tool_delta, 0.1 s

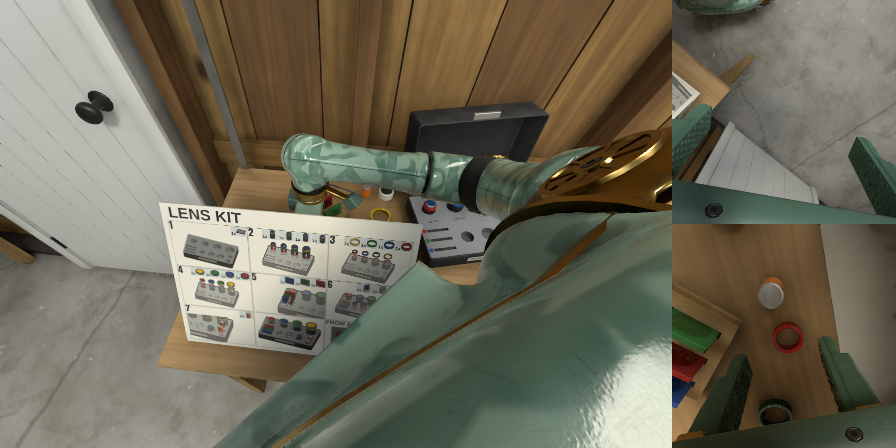R -47 560 381, 0 100 0, -13 0 -99, 54. L -414 318 -12, 0 100 -1, -91 -1 -42, 110. Base. Head -42 55. Camera 1445, 0 82 57, 100 0 0

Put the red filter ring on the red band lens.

R498500520500500500500 L500500500 B500500500 E501500
